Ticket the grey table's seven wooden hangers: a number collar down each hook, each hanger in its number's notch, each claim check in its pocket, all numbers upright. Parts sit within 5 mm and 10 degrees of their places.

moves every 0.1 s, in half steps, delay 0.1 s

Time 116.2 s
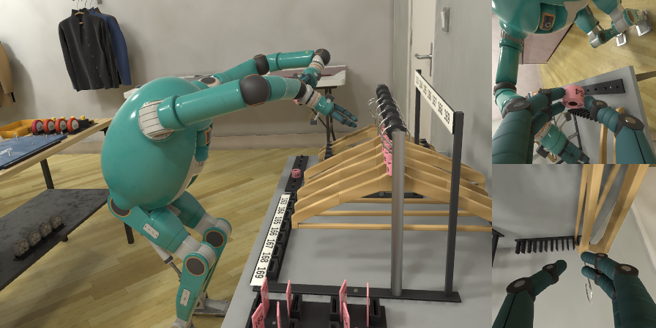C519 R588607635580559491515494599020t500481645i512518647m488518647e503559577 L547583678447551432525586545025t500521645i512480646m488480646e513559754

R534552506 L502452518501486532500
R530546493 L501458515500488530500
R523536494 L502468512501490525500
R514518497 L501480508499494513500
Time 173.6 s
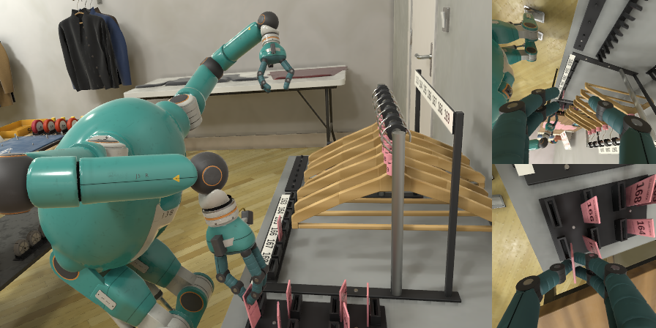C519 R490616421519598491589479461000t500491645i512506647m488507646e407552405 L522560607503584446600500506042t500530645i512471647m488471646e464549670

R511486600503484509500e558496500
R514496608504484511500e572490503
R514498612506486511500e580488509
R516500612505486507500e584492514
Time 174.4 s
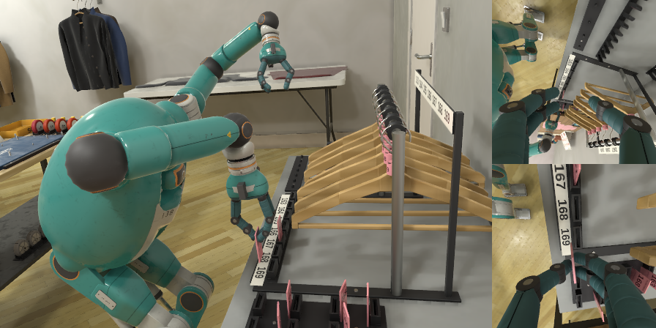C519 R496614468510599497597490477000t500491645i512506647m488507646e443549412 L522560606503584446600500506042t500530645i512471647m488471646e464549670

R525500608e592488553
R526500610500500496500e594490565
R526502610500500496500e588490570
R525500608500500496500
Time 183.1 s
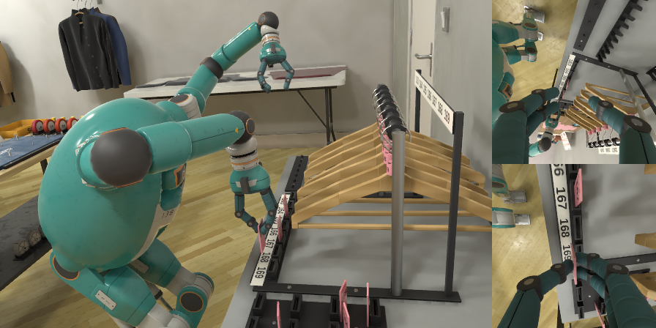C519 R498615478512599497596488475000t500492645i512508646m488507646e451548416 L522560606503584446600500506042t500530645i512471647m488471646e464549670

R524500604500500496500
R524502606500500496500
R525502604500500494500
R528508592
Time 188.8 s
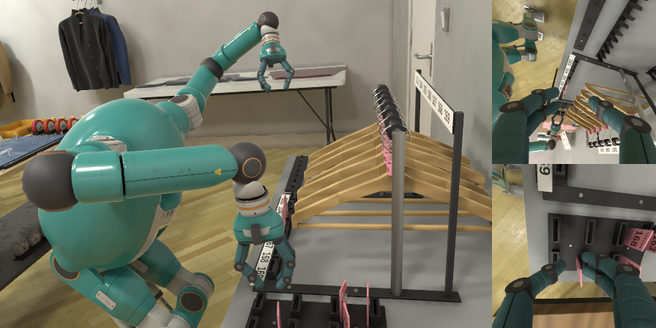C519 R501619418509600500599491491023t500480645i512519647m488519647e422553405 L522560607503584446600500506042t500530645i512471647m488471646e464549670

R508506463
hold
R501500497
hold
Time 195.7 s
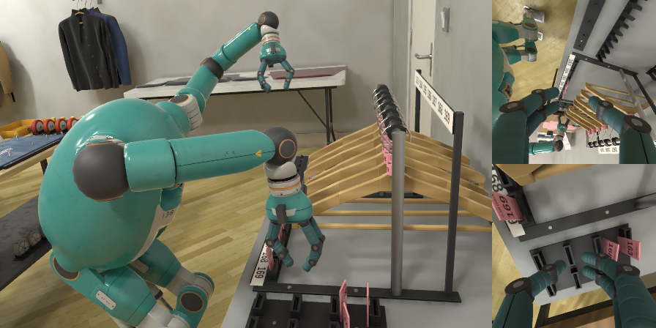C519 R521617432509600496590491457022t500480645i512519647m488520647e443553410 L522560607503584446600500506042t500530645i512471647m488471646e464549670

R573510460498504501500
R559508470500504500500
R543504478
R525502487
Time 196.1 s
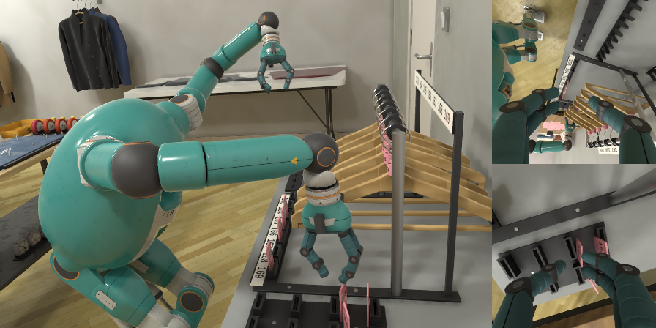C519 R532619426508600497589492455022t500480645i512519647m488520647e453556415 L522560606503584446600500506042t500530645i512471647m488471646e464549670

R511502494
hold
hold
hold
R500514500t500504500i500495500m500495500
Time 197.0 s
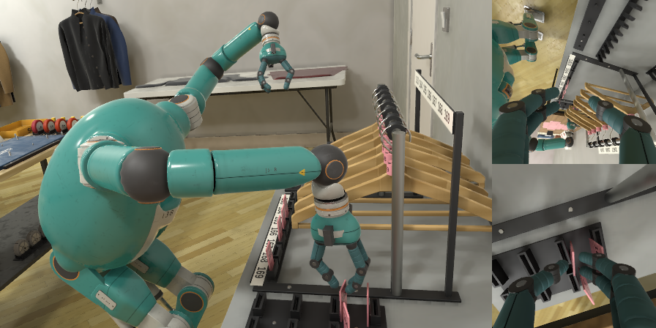C519 R534626426508600496589491455011t500485646i512513647m488513647e455559415 L522560606503584446600500506042t500530645i512471647m488471646e464549670

R500520500t500504500i500495500m500495500
R500512500t500506500i500495500m500495500
Rt500506500i500495500m500495500
Rt500505500i500495500m500495500
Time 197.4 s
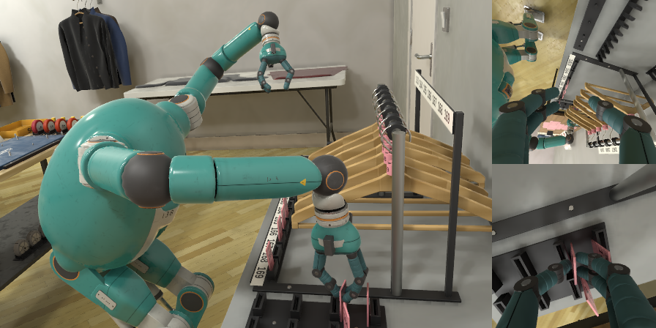C519 R534629426508600496589491455001t500490646i512508647m488509647e455560415 L522560606503584446600500506042t500530645i512471647m488471646e464549670

R500494500t500501499i500499499m500499499
R500474500t500505497i500496498m500496498
R498454501t500509495i500493496m500493496e499478503
R481442511500498500500t500511494i500492496m500492496e482466496
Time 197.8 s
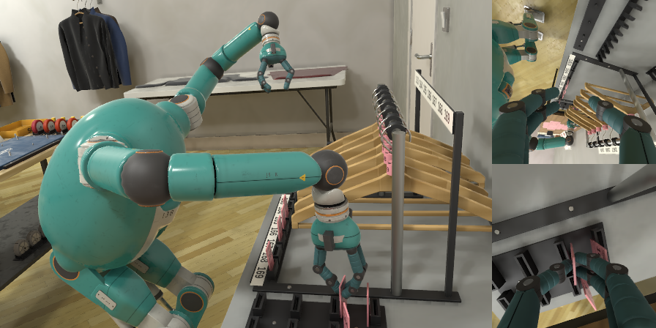C519 R534623426508600496589491455000t500491645i512507646m488508646e455558416 L522560606503584446600500506042t500530645i512471647m488471646e464549670

R456444525500492500500
R431464538500488500500t500510496
R413488547501486502500m500493497
R404500552501484502500
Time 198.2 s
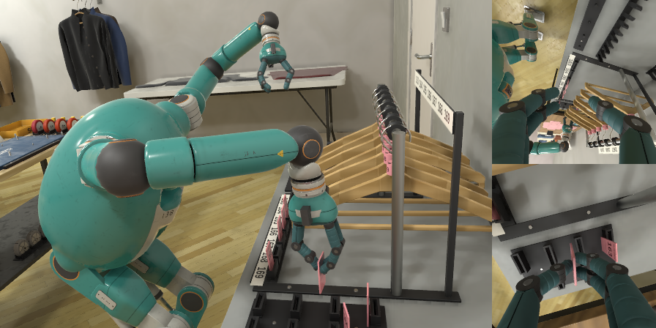C519 R517615435509600497593491464000t500492645i512507646m488507646e443553411 L522560606503584446600500505042t500530645i512471647m488471646e464549670

R405502554501484502500
R410502561500486500500
R417502571502486499500
R439500584501488497500e490488502
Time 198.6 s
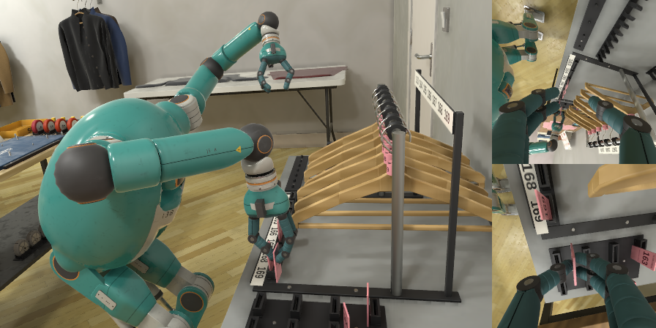C519 R498615449510599497596489474000t500492645i512507646m488507646e431552407 L522560606503584446600500505042t500530645i512471647m488471646e464549670

R464502599500492496500
R491502608500494494500
R512502607500498494500
R525506595498500494500e590490541
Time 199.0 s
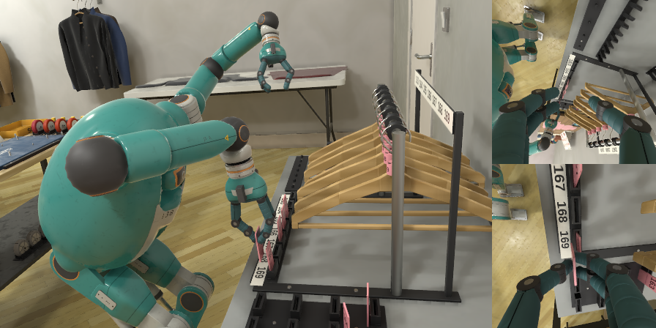C519 R496616469515599496596485477000t500492645i512507646m488507646e442550411 L522560606503584446600500506042t500530645i512471647m488471646e464549670

R532512580499500496500
R533516554501498497500
R528518530
R517512511
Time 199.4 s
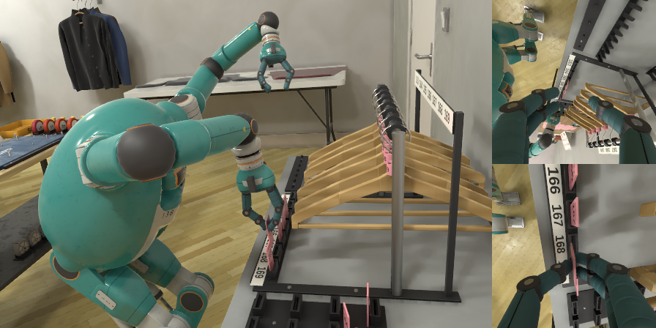C519 R502619482516599496596483478000t500492645i512507646m488507646e456550419 L522560607503584446600500505042t500530645i512471647m488471646e464549670

hold
R500500500499500498500
hold
hold
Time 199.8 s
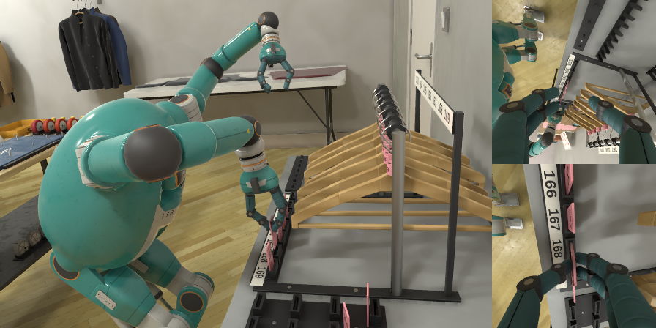C519 R503620482517598496596482478000t500492645i512507646m488507646e457551419 L522560606503584446600500506042t500530645i512471647m488471646e464549670

R502504499501500502500
R504512499502500506500
R504522499
R502528499500500500500
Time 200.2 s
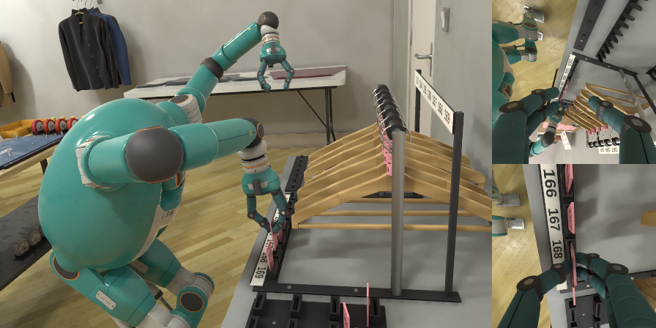C519 R504623482515599497596485478000t500492645i512507646m488507646e458552419 L522560606503584446600500506042t500530645i512471647m488471646e464549670

R502528499
R502524499499500498500
hold
R500504500
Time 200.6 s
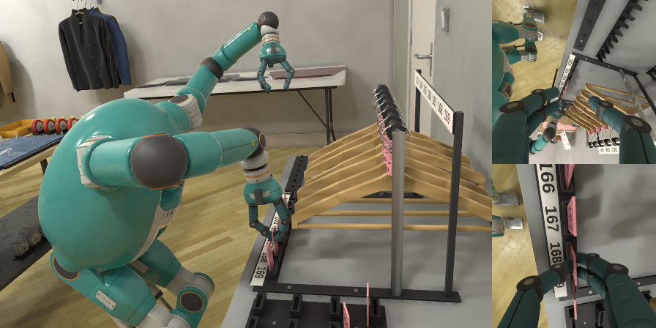C519 R504627482516599496596484478000t500492645i512507646m488507646e459554419 L522560606503584446600500506042t500530645i512471647m488471646e464549670

R500500500
hold
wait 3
R502498499
hold
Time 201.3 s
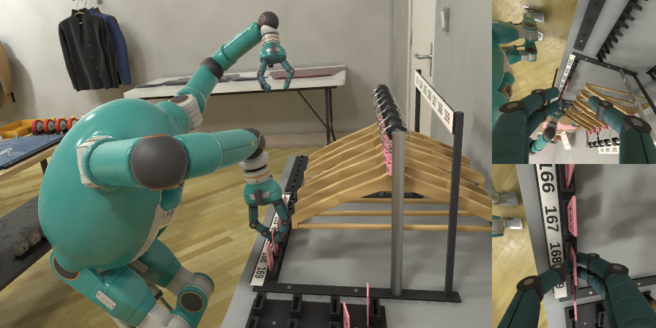C519 R504627482516599496596484478000t500492645i512507646m488507646e459554419 L522560606503584446600500506042t500530645i512471647m488471646e464549670

hold
hold
Rt500505498i500496499m500496499
Rt500499500i500499500m500499500
Rt500498500i500501500m500501500
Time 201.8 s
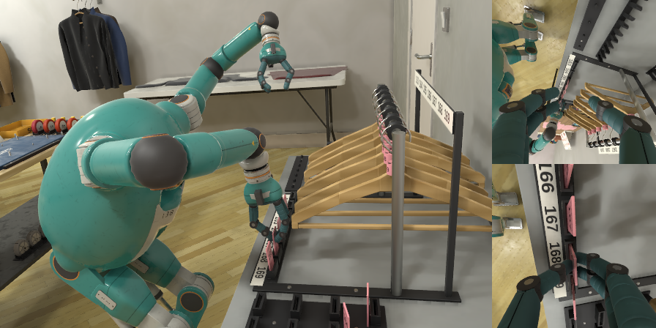C519 R504627482516599497596484478000t500491645i512508647m488508646e459554419 L522560606503584446600500506042t500530645i512471647m488471646e464549670

Rt500497500i500503500m500503500
Rt500497500i500504500m500504500
Rt500493500i500508500m500508500
Rt500491500i500509500m500509500
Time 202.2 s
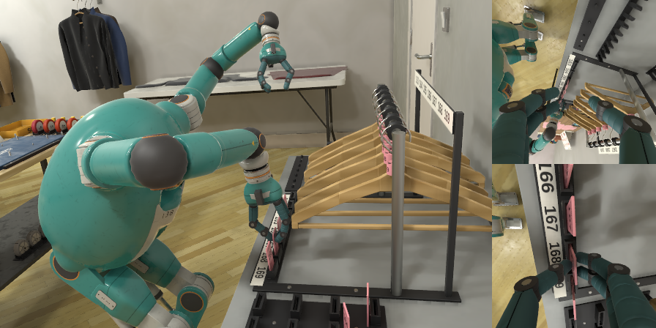C519 R504627482516599496596484478006t500488645i512511647m488511647e459554419 L522560606503584446600500506042t500530645i512471647m488471646e464549670

Rt500493500
hold
Ri500502500m500502500
R499488498499500498500
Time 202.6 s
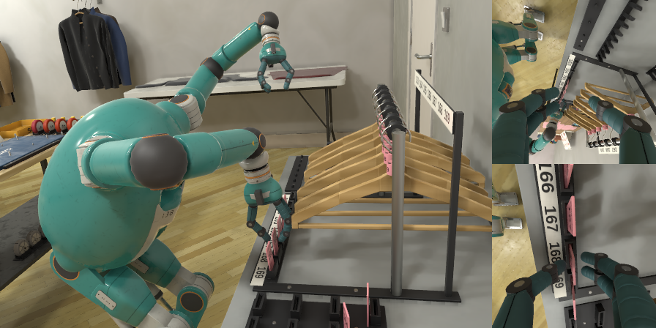C519 R504627482516599496596484478022t500480645i512518647m488518647e459554419 L522560606503584446600500506042t500530645i512471647m488471646e464549670

R496468495499500496500
R486452480499500496500
R471450455499496498500
R461458434501494502500e415478459
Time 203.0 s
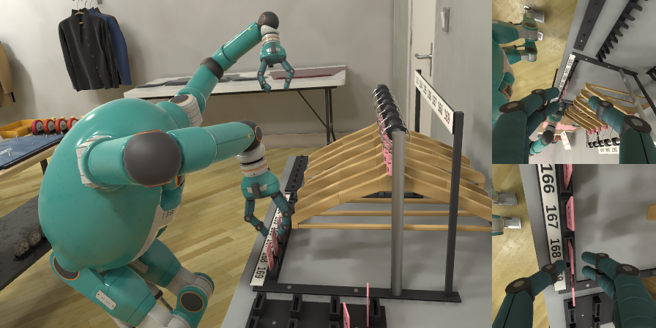C519 R501618477518598496596481479022t500480646i512519647m488519647e451551415 L522560607503584446600500505042t500530645i512471647m488471646e464549670

R461474416501492504500
R469488405500488506500
R480498401501488508500
R501502399501490508500
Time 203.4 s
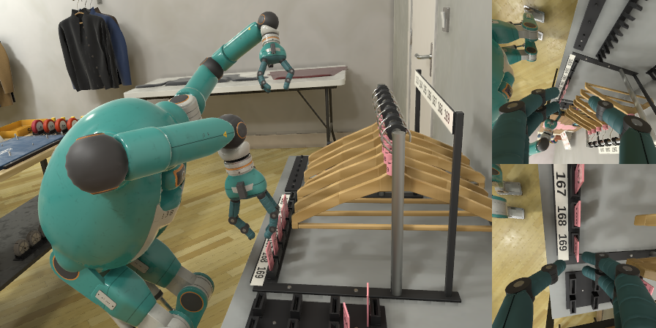C519 R495614459516599498598484486022t500480646i512519647m488519647e430550407 L522560606503584446600500506042t500530645i512471647m488471646e464549670

R526506403500490506500
R545508409498492505500
R559510416499494503500
R570510423499494503500e537502508
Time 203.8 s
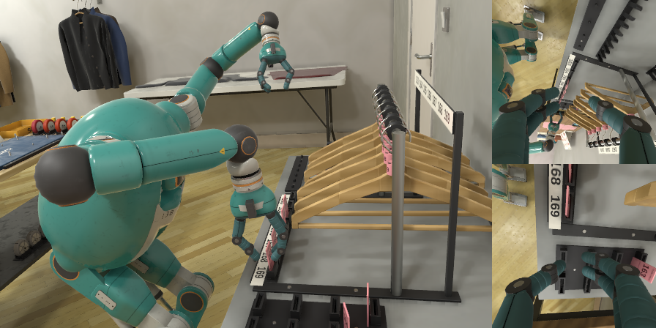C519 R501615439511599499599489492022t500480646i512519647m488519647e428553406 L522560607503584446600500506042t500530645i512471647m488471646e464549670

R573510426498494501500
R574510428498494501500
R571512427
R569510432498496501500
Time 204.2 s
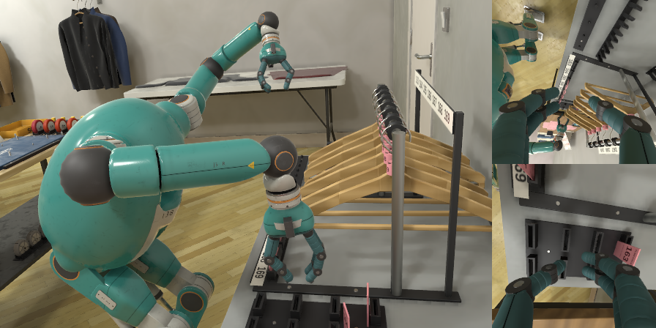C519 R520618421509600500599491496022t500480646i512519647m488519647e440555409 L522560606503584446600500506042t500530645i512471647m488471646e464549670

R564510438498496501500
R552508449498496501500
R537504463
R522502479
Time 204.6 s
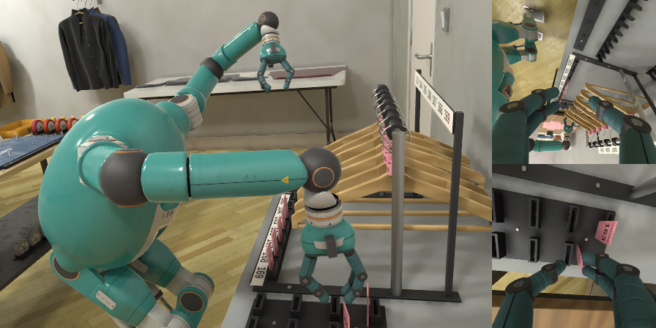C519 R530620410508600501600492499022t500480646i512519647m488519647e451558413 L522560606503584446600500506042t500530645i512471647m488471646e464549670

R509502490
hold
hold
hold
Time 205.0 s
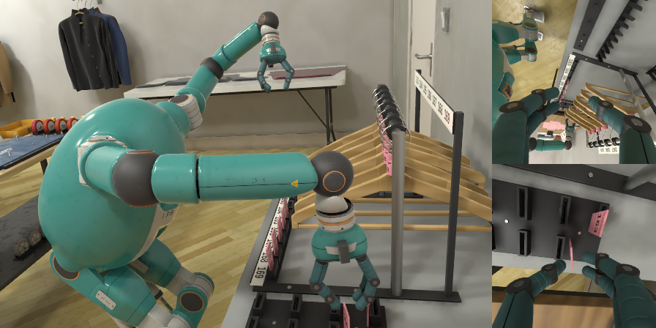C519 R532620408509600500600491499022t500480646i512519647m488519647e452559414 L522560606503584446600500505042t500530645i512471647m488471646e464549670

R501512502t500505500i500495500m500495500
R500524504
R500530504500502500500t500505500i500495500m500495500
R499528503t500505500i500495500m500495500e500502500
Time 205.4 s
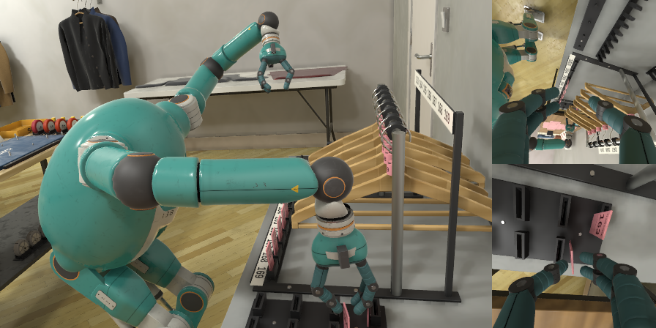C519 R532625409509600500600491498013t500485645i512514647m488514647e452561413 L522560606503584446600500506042t500530645i512471647m488471646e464549670

R500524500t500505500i500495500m500495500
R500516500t500505500i500495500m500495500
R500510500t500505500i500495500m500495500
Rt500505500i500495500m500495500
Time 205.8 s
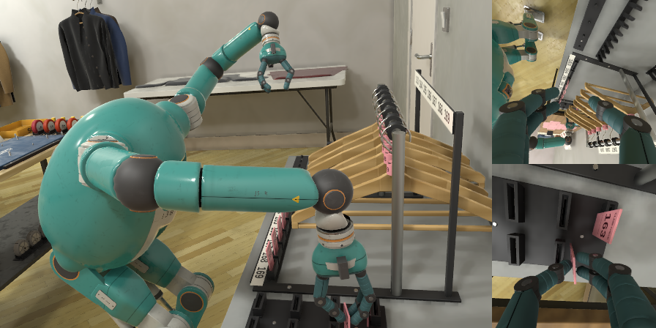C519 R532628409509600500600491498002t500490646i512509647m488509647e452561413 L522560606503584446600500506042t500530645i512471647m488471646e464549670

R500500500t500505500i500495500m500495500
R500496500t500503499i500498499m500498499
R499476498t500507496i500495497m500495497
R498452501t500510494i500492496m500492496
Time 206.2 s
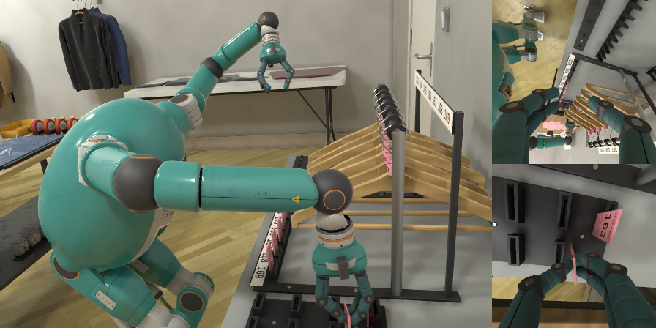C519 R532625409509600500600491498000t500492646i512508647m488508647e452560413 L522560606503584446600500506042t500530645i512471647m488471646e464549670

R483440517500502500500t500510494i500492496m500492496
R464444537500506500500t500511495i500491496m500491496
R442466558500508500500
R428488571500510500500m500492497
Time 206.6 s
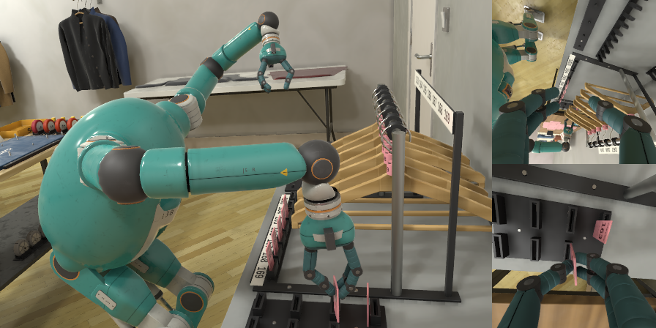C519 R522615418509600499599491494000t500492645i512507646m488507646e444555410 L522560607503584446600500505042t500530645i512471647m488471646e464549670

R422498578503512501500e440482482
R423498580503514501500e444480487
R424500582503512501500
R424500583503512501500
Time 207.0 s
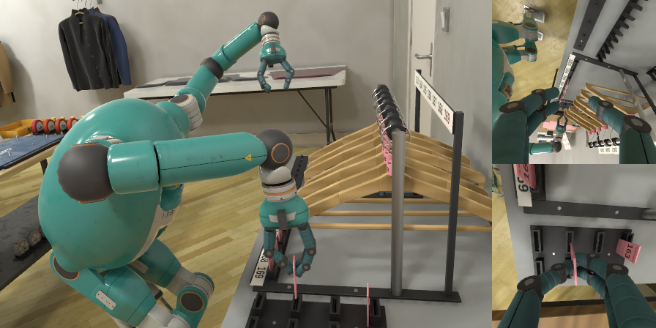C519 R505615436509600498598491484000t500492645i512507646m488508647e432552407 L522560607503584446600500505042t500530645i512471647m488471646e464549670

R435500590500512500500
R448500596500510500500
R469500605502506499500
R490500610502504499500
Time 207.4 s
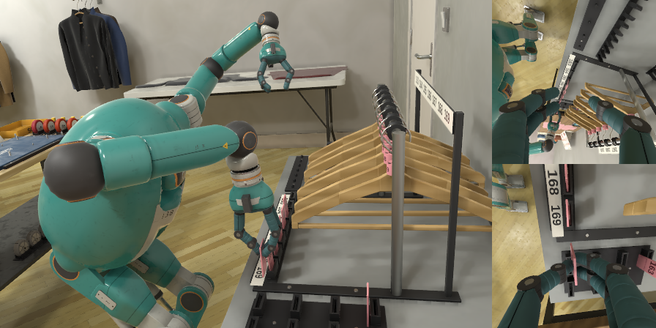C519 R495615454510599497597490478000t500492645i512507646m488508647e432551407 L522560606503584446600500505042t500530645i512471647m488471646e464549670

R509500610e582486532
R519500610501500497500e593486544
R524500611e596490552
R525500608501500497500e593488562
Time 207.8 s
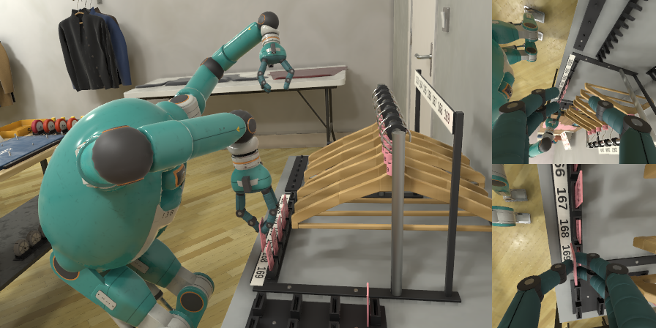C519 R499615481511599497597488478000t500492645i512507646m488508647e452548417 L522560606503584446600500506042t500530645i512471647m488471646e464549670

R527500607
R527500607499500496500
R526500610500500496500
R526500610500500496500e569490590
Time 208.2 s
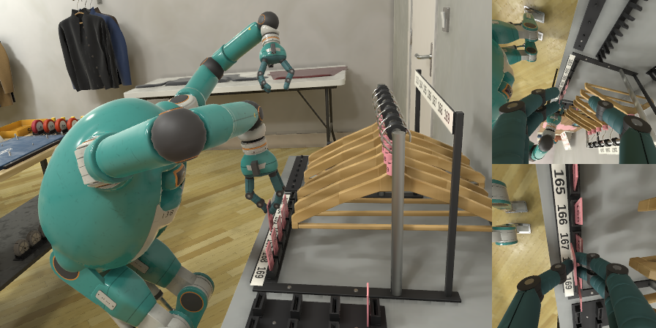C519 R505615505514599497596486477000t500492645i512507646m488508647e471547434 L522560606503584446600500506042t500530645i512471647m488471646e464549670

R525502608
R525500608500500496500
R525500608
R526500605e537500601
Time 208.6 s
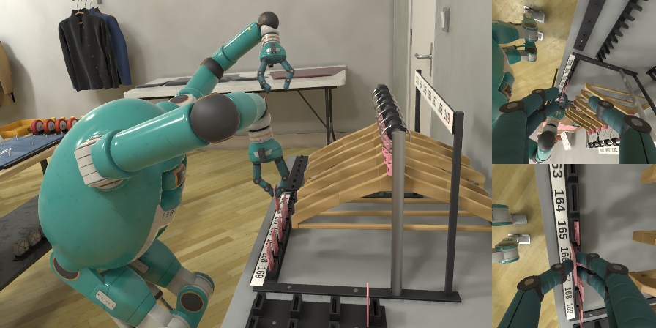C519 R509615526515599496596484477000t500492645i512507646m488508647e484546456 L522560606503584446600500506042t500530645i512471647m488471646e464549670

R529506596499500496500
R532514580
R532520552501498497500
R527520528
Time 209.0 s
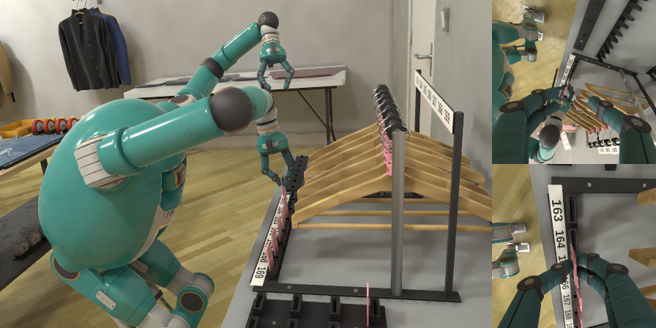C519 R516618544517599496596483478000t500492645i512507646m488508647e489548474 L522560607503584446600500506042t500530645i512471647m488471646e464549670

R517512511
hold
hold
hold
R499508498503500501500
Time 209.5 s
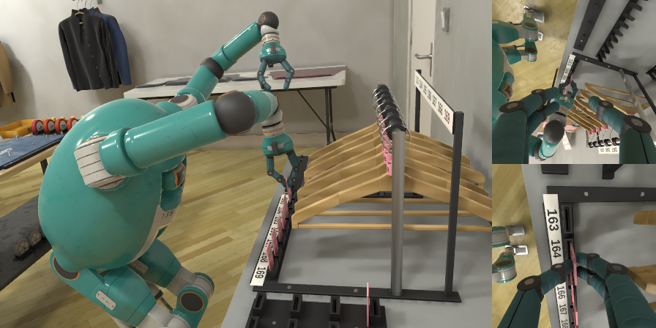C519 R518619545517598496596482478000t500492645i512507646m488508647e490550475 L522560606503584446600500505042t500530645i512471647m488471646e464549670

R497516499
R499524498
R500526500
R502528499
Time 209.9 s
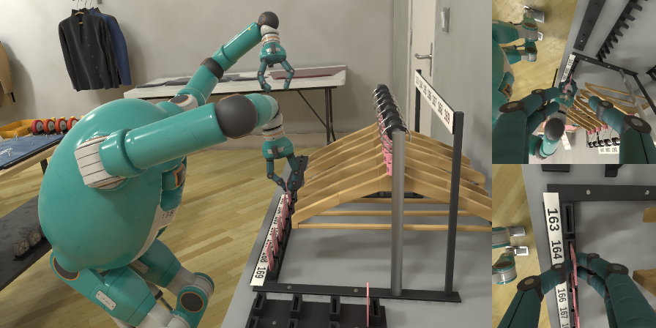C519 R518624545517599497596483478000t500492645i512507646m488508647e490553474 L522560606503584446600500506042t500530645i512471647m488471646e464549670

R502524499e501504504
R502514499499500498500e500496504
Re500500500
hold
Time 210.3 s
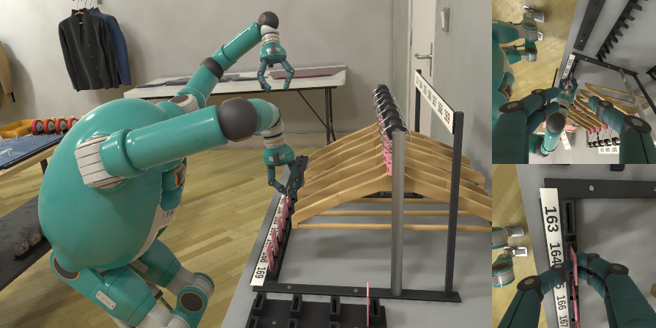C519 R518627545517598497596483478000t500492645i512507646m488508646e490553475 L522560606503584446600500505042t500530645i512471647m488471646e464549670

hold
hold
hold
Rt500505498i500496498m500495498
Rt500501500i500499500m500499500
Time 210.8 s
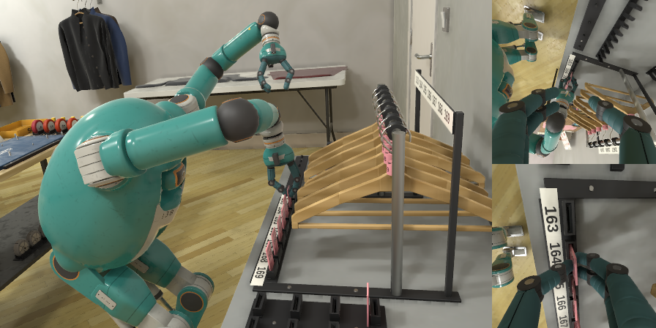C519 R518627545517598497596483478000t500492645i512508646m488508646e490554475 L522560607503584446600500506042t500530645i512471647m488471646e464549670

Rt500498500i500501500m500502500
Rt500497500i500503500m500503500
Rt500496500i500504500m500504500
Rt500492500i500508500m500508500
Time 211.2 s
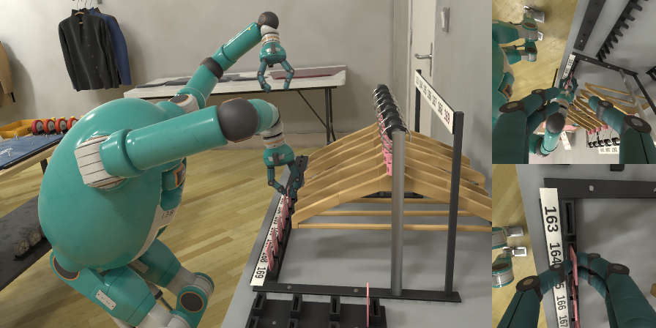C519 R518627545517598497596483478004t500489645i512510647m488510647e491554475 L522560606503584446600500506042t500530645i512471647m488471646e464549670

Rt500491500i500509500m500509500
hold
Rt500496500
hold
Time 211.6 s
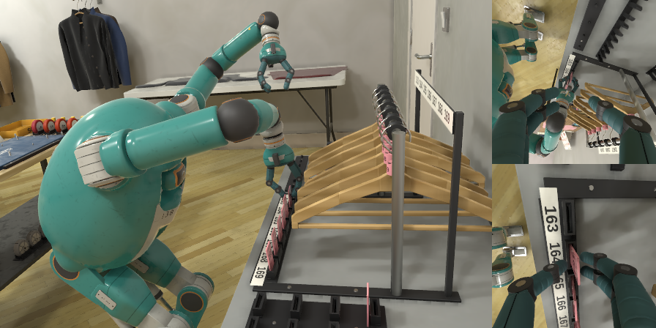C519 R518627545517598497596483478020t500481645i512518647m488518647e491554475 L522560606503584446600500506042t500530645i512471647m488471646e464549670

R497486499
R495464493499502496500
R485450478
R470450454
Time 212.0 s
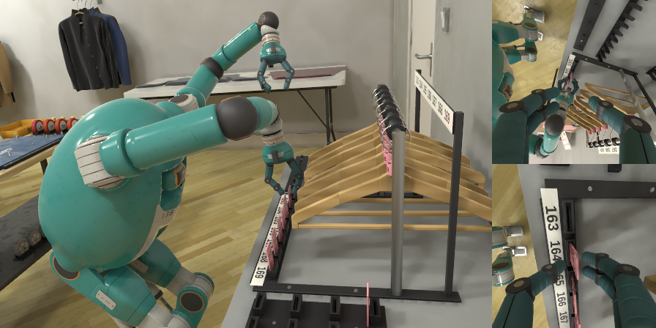C519 R517622544519598496595481477022t500480646i512519647m488519647e489550472 L522560607503584446600500505042t500530645i512471647m488471646e464549670

R460462427e474468424
R462478409501502502500e467474410
R467490399501502504500
R470494396500500504500
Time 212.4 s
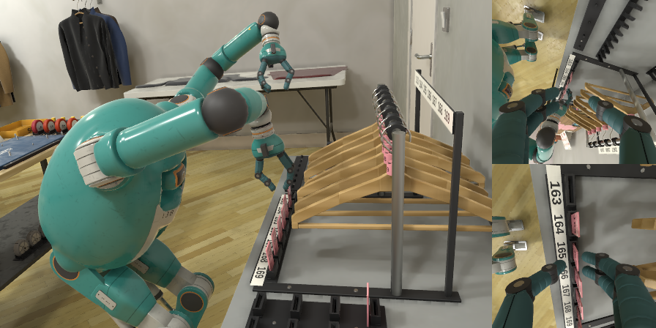C519 R509615527519598497595481476022t500480646i512519647m488519647e482545453 L522560607503584446600500506042t500530645i512471647m488471646e464549670

R472496395500500504500
R475496396
R476498396500502504500e433502412
R476500394e425500417
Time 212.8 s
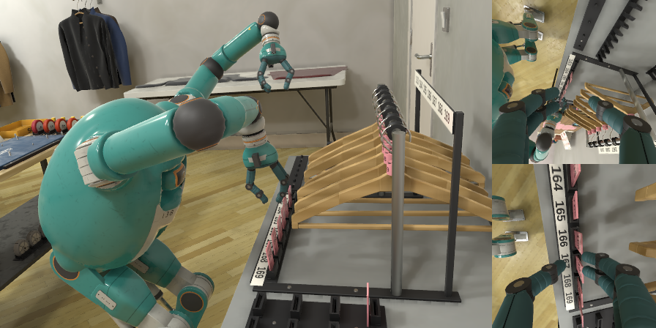C519 R503614501516599497596483476022t500480646i512519647m488519647e469545432 L522560606503584446600500505042t500530645i512471647m488471646e464549670

R476498394500500504500
R476498396
R476498394499502503500
R476498394499502503500
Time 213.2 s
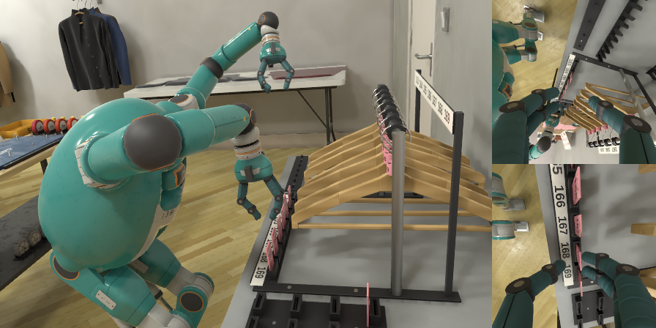C519 R498614480515599497596485476022t500480646i512519647m488519647e449548415 L522560606503584446600500506042t500530645i512471647m488471646e464549670

R480500394
R488500393500500504500
R507502397
R532506403499502503500e466504489
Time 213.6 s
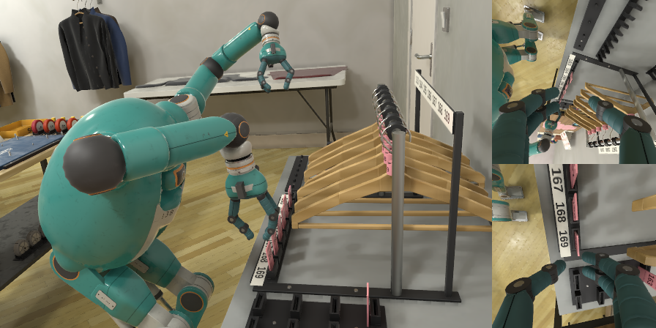C519 R496614454512599498596488475022t500480646i512519647m488519647e431551407 L522560606503584446600500506042t500530645i512471647m488471646e464549670

R558508415499502503500e504502500
R579508430e537508508
R589510441499500503500e557506515
R594510448
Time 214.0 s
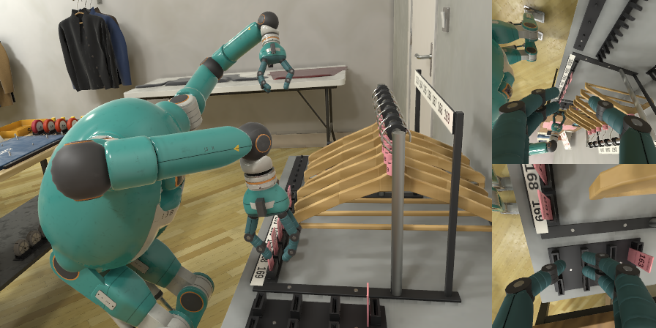C519 R509615439510599498596489474022t500480646i512519647m488519647e437552409 L522560607503584446600500506042t500530645i512471647m488471646e464549670

R597510451498502501500
R597512451
R594510455
R585508458500500500500
